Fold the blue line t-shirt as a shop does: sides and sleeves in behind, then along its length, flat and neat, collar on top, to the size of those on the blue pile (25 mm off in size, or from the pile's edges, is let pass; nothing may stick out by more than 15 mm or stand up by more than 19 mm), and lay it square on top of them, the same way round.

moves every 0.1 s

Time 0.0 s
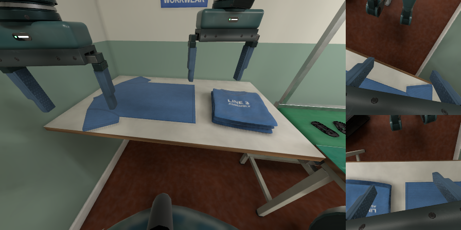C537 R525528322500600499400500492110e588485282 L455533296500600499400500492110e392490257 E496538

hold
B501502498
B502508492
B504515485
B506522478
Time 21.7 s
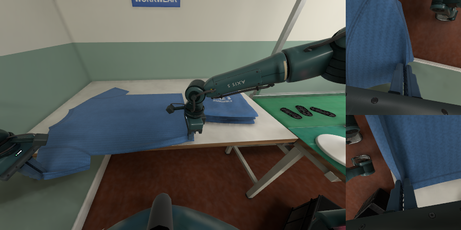C537 R518596331500600500492500600004e580508304 L395595291500600501507501400004e365544222 E496538

R504500481 L504501481
R504500482 L504500482499500500500e503512486
R504500484 L503500484
R503500487 L503500486
R502500490e501495497 L502500489
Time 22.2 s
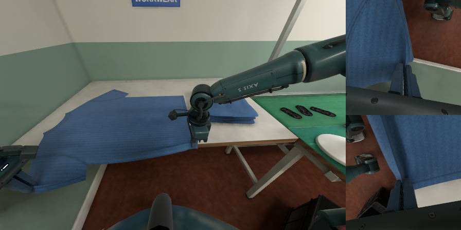C537 R520596323500600500492500600004e584506302 L397595283500600501507501400004e367550213 E496538

R502500491e501495497 L502501491
R502500492 L502501493
R502500494 L502500494
R501500496 L501500496
L500500498
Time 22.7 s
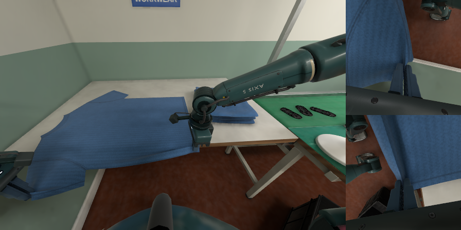C537 R521596319500600500492500600004e584504300 L398595278500600500507500400004e368552210 E496538

hold
hold
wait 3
R500499501 L500493501
R500498501 L500487502
R500497501 L500484504
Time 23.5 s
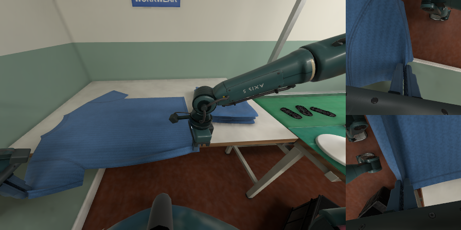C537 R521596319500600500492500600004e584504300 L398592279500600500507500400004e367551211 E496538

R500496502 L500483505
R500495503 L500482506
R500495503 L499480507
R500494503 L499479509
R500493504 L500477511
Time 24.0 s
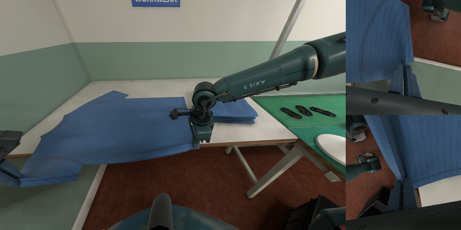C537 R521593320500600500492500600004e585504300 L397581283500600500507500400004e366547217 E496538

R499492505 L500475514
R499491505 L499474516
R500491506 L499475518
R500491507 L499477520
R499492507 L499478521
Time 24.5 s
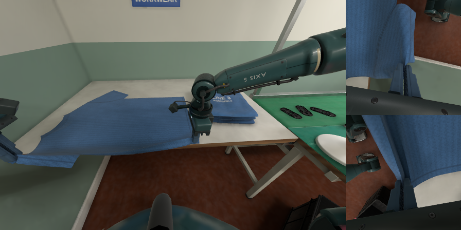C537 R521588323500600500492500600004e585503299 L397568293500600500508500400004e365538228 E496538

R499493508 L498480522
R499494508 L498482524e504479522
R500494509 L499484526
R500495509 L499485527
R500496510 L498489528
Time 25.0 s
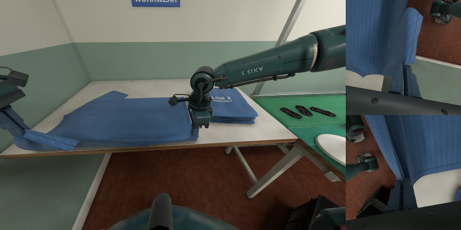C537 R520585328500600500492500600004e585503299 L396560305500600500508500400004e367528240 E496538

R499498510498500500500 L497491529
R499498510495500500500 L498493529
R499499510494500499500 L499495530
R500499511494500499500 L498496531
R500499511494500499500 L498497531
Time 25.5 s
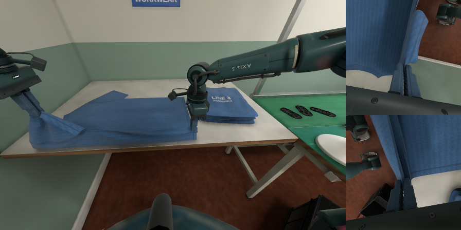C537 R520584334501600491492509599004e582506302 L394556322500600500508500400004e371521253 E496538

R499499511494500500500 L498498530500500500500e512489522
R499500511494500500500 L498501530e513490522
R499501510494500499500 L498504530e514492523
R500503510493500499500 L498507530
R500504510493500500500 L498508530
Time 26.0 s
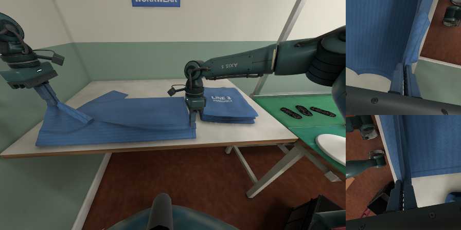C537 R520584340502598479492521597004e577510306 L393557339500600499508499400004e379517265 E496538

R499504510494500500500 L498511529
R499504510494500499500 L498513527
R499505509494500499500 L498514526
R500506508493500499500 L499515525
R500506508493500500500 L499517524
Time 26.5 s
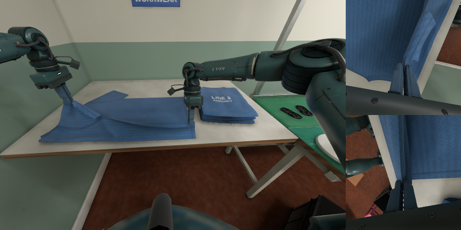C537 R519587345503594467493533594004e570517310 L392565353500600499508499400004e387519278 E496538

R499507508493500500500 L498519523
R500508508493500499500 L498521522
R500508506493500499500 L499521519
R500505503 L499514512
hold
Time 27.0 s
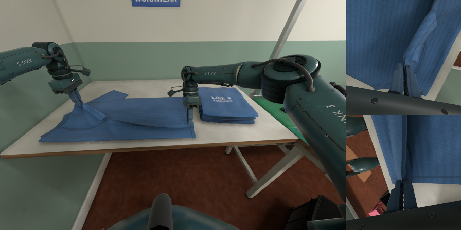C537 R519590347503591458493542590004e563524313 L391574362499600500508500400004e395524287 E496538

hold
hold
R500500501
hold
hold
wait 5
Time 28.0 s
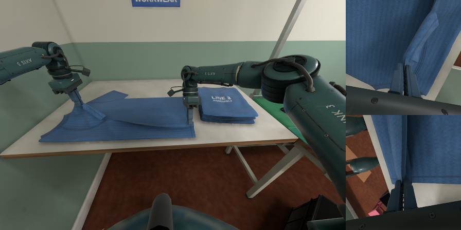C537 R519590348503591458493542591004e563524313 L391574362499600500508500400004e395524287 E496538

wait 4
R500500499 L500500499
R500500498 L500500498 B502501499
R500500497499499500500 L500500496 B503501499
R500500497 L500500495 B504501498
R500500495 L499500494500499499500 B505501498
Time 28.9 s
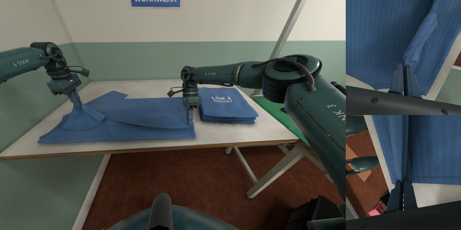C537 R519590346504591458492542590004e563524313 L391574360499600500508500400004e393524285 E496538

R500500494e503494498 L499499493 B506501498
R499500494 L499500492 B506501497
R499499493500499500500 L500500490 B507502497
R500500492 L499500489500499500500 B508502496
R500500492 L498500488 B510502496
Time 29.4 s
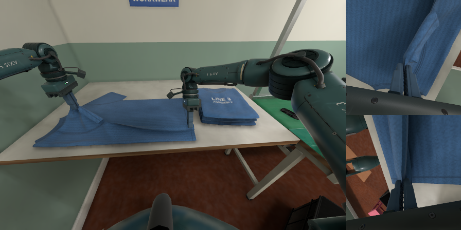C537 R519590343504591458491542590004e566521312 L390574355500600500510500400004e388523280 E496538

R500500491500499500500 L499500487500499500500 B511502496
R499500490 L499500486 B511503496
R499500489499499500500 L499500484499499500500 B511503495
R499499488499499500500 L499500484 B512503494
R500500488500499500500 L499500483500499500500 B513503494
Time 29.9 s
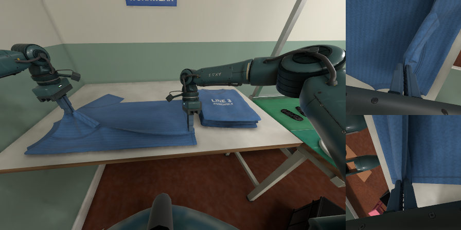C537 R518590337505591458490542590004e569519311 L390574347500600500511500401004e382523273 E496538

R500500487500499500500 L499500482500498500500 B514503494
R499500487499499500500 L499500481e490497484 B515503494
R499500487499498500500 L499499481500499500500 B515503494
R500500486 L499500480500499500500 B515503494
R500500485500499500500 L499500479 B516503493
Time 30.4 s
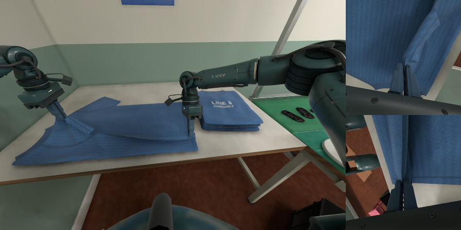C537 R518590329506591458488542590004e572517310 L390574336500600500513500401004e376523263 E496538

R500500485500499500500 L499500479499499500500 B516504493
R500500485500498500500 L499500480499498500500 B516504493
R500499485e504492496 L499500478500498500500 B517504493
R501500485500499500500 L500500478 B517504493
R500500485499499500500 L500500478500499500500 B517504493
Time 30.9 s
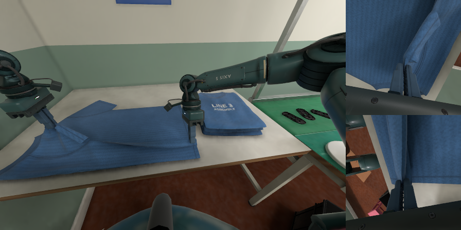C537 R518590321507591459485542590004e575514308 L390574325500600500516500401004e371526252 E496538

R500500484499498500500 L499500478499498500500 B517504493
R500500484 L500500478 B517503492
R500500485500499500500 L500500479500499500500 B517503492
R501500485500498500500 L500500478500498500500 B517504493
R501500485 L500500479 B516504494
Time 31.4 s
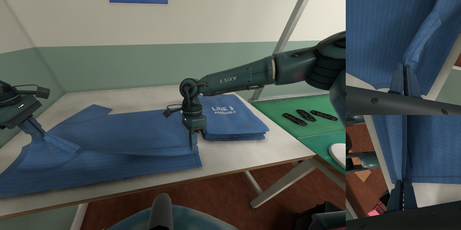C537 R518590313508591459483542589004e578513306 L390574313500600500519500402004e367530242 E496538

R500500485 L500500479499499500500 B516504493
R501500485500499500500 L501500479500499500500 B516503493
R501500486499498500500 L501500480500498500500 B515503493
R501500487 L501500481 B515503494
R501500487500499500500 L501500482 B514504494
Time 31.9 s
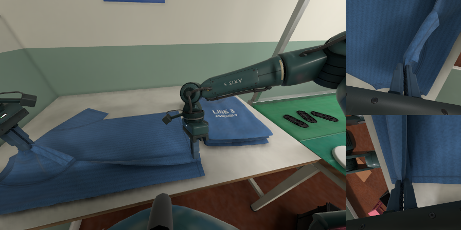C537 R519590305509591459481542588004e580512305 L390574302500600500521500402004e365535233 E496538

R501500487500499500500e501494497 L500501482499499500500 B514503494
R501499487 L500500483 B513503494
R501500488500499500500 L501499484500499500500 B513503495
R501500490500498500500 L501500485500499500500 B512503495
R500500490 L501501485500499500500 B511502495
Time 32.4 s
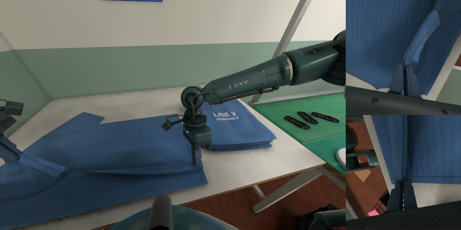C537 R519590299510591459479542588004e581509304 L391574293500600500523500403004e365540226 E496538

R501500491 L501500487500499500500 B510502496
R501500491 L501500488 B509502496
R500500492500499500500 L501500489499499500500 B508502496
R501500493 L501500490499499500500 B508502497
R501500494 L501500492 B507502498
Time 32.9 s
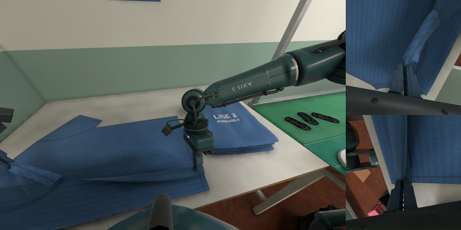C537 R520590295510591460478542588004e581509304 L391574287500600500525500403004e365543221 E496538

R501500495 L500500493 B506501498
R500500496 L500500493 B505501498
R500500497499499500500 L501500495500499500500 B504501498
R500500498 L500500497
R500500498 L500500498 B501500499
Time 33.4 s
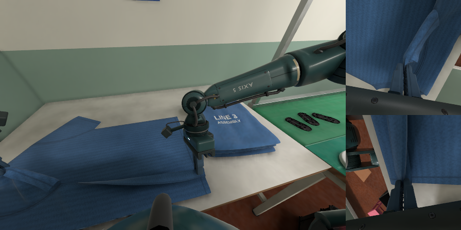C537 R520590293511590459477543587004e582509304 L392574285500600500525500403004e366544219 E496538

hold
hold
hold
hold
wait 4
R499501501496500499500 L499507504494500498500
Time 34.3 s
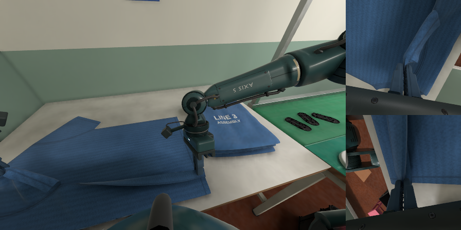C537 R520590293511590458477543587004e582509304 L392574285500600499525499403004e365544219 E496538

R499503502492500498500 L497514507488500497500
R499504504490500497500 L497517509485500496500
R499503503490500497500 L498516508485500496500
R499502502490500498500 L498515507485500496500
R499503502491500498500 L498514506486500496500
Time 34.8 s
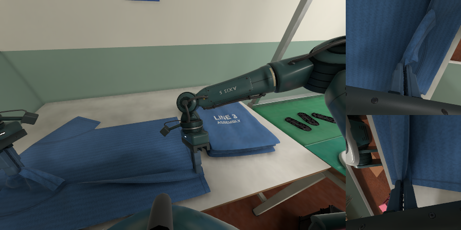C537 R519592294514582444479557579004e578515308 L390582288507596474525473407004e365538231 E496538

R499503502492500498500 L498514505487500497500
R499503502492500498500 L498514505487500497500
R500503502493500498500 L499513505488500497500
R500503501493500498500 L499512505488500497500
R499503501493500498500 L499512504488501497500
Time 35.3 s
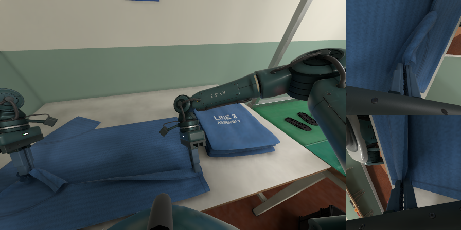C537 R519593295517573434481569570004e574521311 L389589291513587451522450416004e367535245 E496538

R500503502493500498500 L499512504488500497500
R500503502493500498500 L500512504488500497500
R500503500494500498500 L500510503489500497500e508497523
R500502500496500499500 L500506502493500498500e505499513
Le502499505
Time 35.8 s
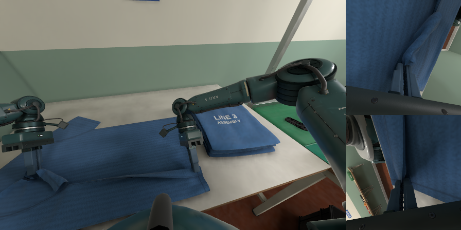C537 R519595296519564426484577562004e571525312 L389595293517574435519433428004e370535256 E496538

hold
hold
hold
E510503
E535510
E567519
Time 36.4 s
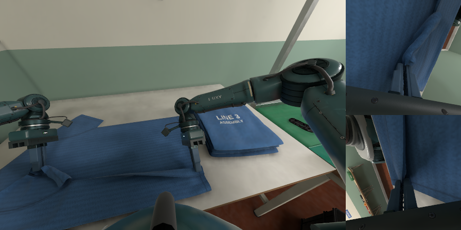C538 R522595295516564425486577563004e575525309 L392595298514574435516433427004e372534262 E498539

E591526
E595527
E577522
hold
hold
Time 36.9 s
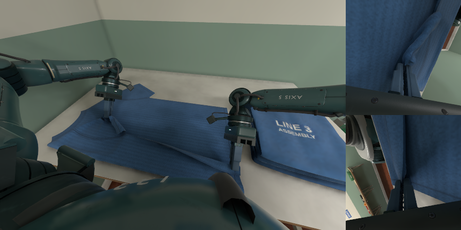C545 R547592281484564425513577563004e602523273 L430592337486574435485433427004e397532313 E522545

hold
hold
hold
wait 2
L498491491506500498500
L495482483512500497500
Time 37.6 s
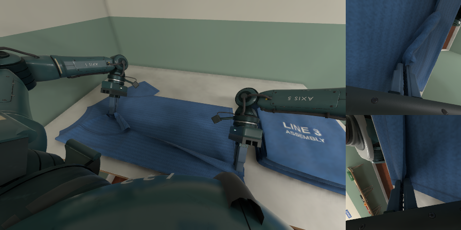C545 R548592280482564426515577563004e603523270 L433592338484575436483434427004e396532313 E524546

L494478479515500497500
L494479480515500497500
L495479480515500496500
L495480480514500496500
L496484484511500497500
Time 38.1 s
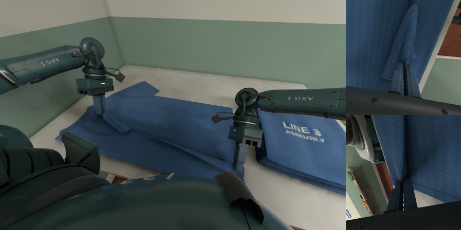C545 R548592280482564426515577563004e603523270 L430579327491592462478461411004e382536295 E524546

L497489488508500498500
L497491490507500498500
Re500500499 L497491490507500498500e492502483
L496487487510500498500e491502478
L495483481514500497500e489505470
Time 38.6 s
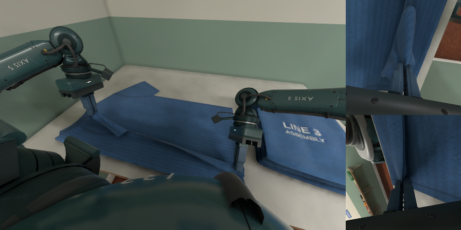C545 R548592280482564426515577563004e603523270 L428573320495597477477477406004e377539285 E524546

L495480479516500496500e488506464
L495482480516500496500e491504463
L495484481513500497500e493504466
L496486482509500498500e496501473
L496487484506500498500e498500478
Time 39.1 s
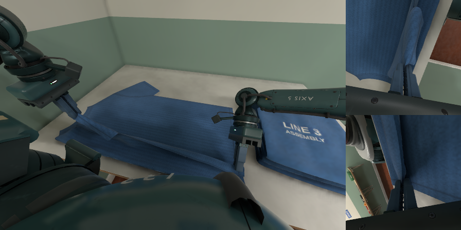C545 R548592280482564426515577563004e603523270 L426563310500600504477504403004e373542266 E524546

L496488485505500498500e498499477
L496490485505500498500e500497476
L497491487505500499500e499497476
R500500500 L498494491504500499500e500499482
Le500501492
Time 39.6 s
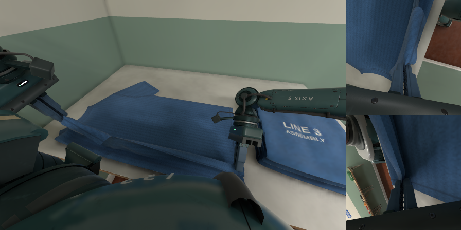C545 R548592280482564426515577563004e603522270 L424558303503599513477514404004e372541254 E524546

hold
hold
hold
hold
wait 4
L500495498502500500500e500498497
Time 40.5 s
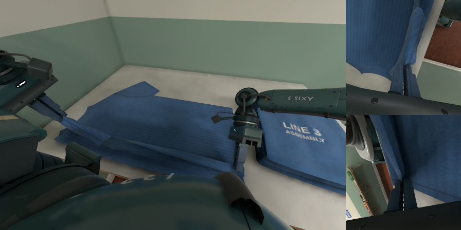C545 R548592280482564426515577563004e603522270 L424558303503599514477514404004e372541254 E524546

Re498497501 L499491496503500500500e500496493
L499489496503500499500e500496492
L499489496503500499500e500496492
L499489496504500499500e501498493
L499489496504500499500e501497492
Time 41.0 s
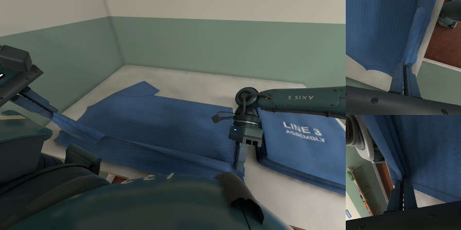C545 R548591280482564426515577563004e602522270 L424552300505598520477521405004e372539250 E524546

L499490497503500499500e501495493
L499490497503500499500e501496493
Le501497495
L500498499
hold
hold
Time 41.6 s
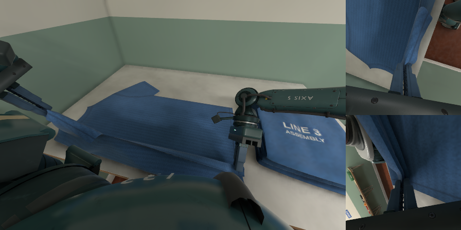C545 R548592280482564426515577563004e602522270 L423549299506597524477524406004e373538247 E524546

hold
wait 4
L499500499
L498500495499500500500
L498500490498500499500e501498486
L497500488497500498500e502498480
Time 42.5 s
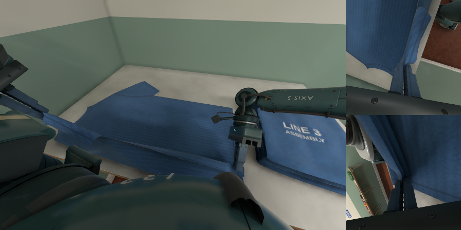C545 R548592280482564426515577563004e602522270 L423549297507597521478522405004e373538244 E524546

L497500488497500498500e505497479
L497501489497500498500e505498482
L498502489497501499500e504498482
L497504490497501499500e504500481
L498505491498500498500e505502482
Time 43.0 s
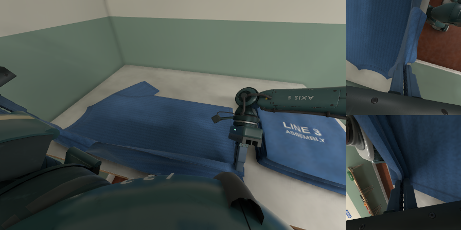C545 R548592280482564426515577563004e602522270 L421550291510598516477518404004e375537234 E524546

L499504494e504502489
L499501498499500500500
hold
hold
hold
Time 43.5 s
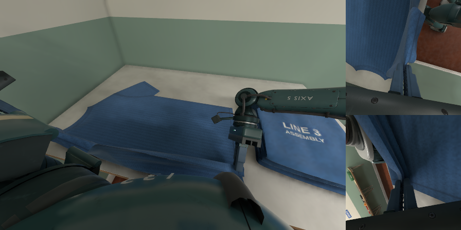C545 R548592280482564426515577563004e602522271 L421551290511598515478517404004e376538231 E524546

hold
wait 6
L502505506500500501500
L503510513499500502500
L504512516498500503500
L504513516498500503500e498484511
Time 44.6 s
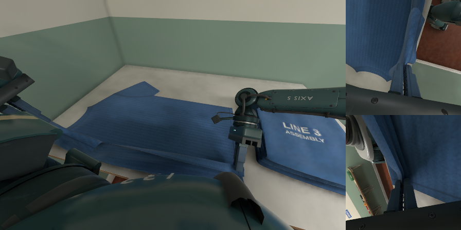C545 R548592280482564426515577563004e602522271 L422555295507599513477514404004e375535236 E524546

L504515517496500503500e499477512
L504516517494500504500e497479522
L504517518493500504500e496484530
L504518517492500503500
L504518517492500503500
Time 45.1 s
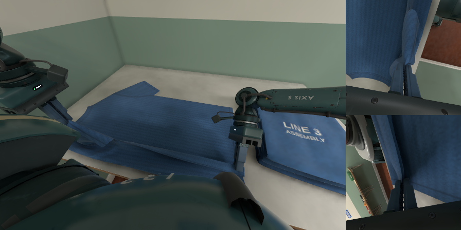C545 R548592280482564426515577563004e602522270 L424564304501600500477500403004e373525249 E524546

L505517518492500503500
L505517518491500503500
L504517517490500503500
L504516516489500503500
L505516517489500503500
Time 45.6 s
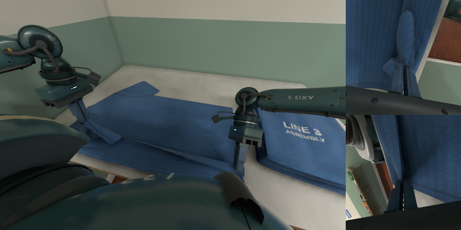C545 R548592280482564426515576563004e602522270 L427573313496598481477480405004e374526270 E524546

L505516517488500503500
L504515517488500503500
L504514517489500503500
L504514515489500503500
L503511511492500502500
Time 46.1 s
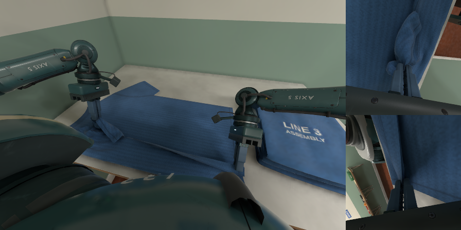C545 R548592280482564426515576563004e602522270 L429581322491591460479459411004e379536290 E524546

L502506507496500501500
L502504506497500501500
L502505506497500501500e504504509
L502505505497500500500e504502509
L501504505497500501500
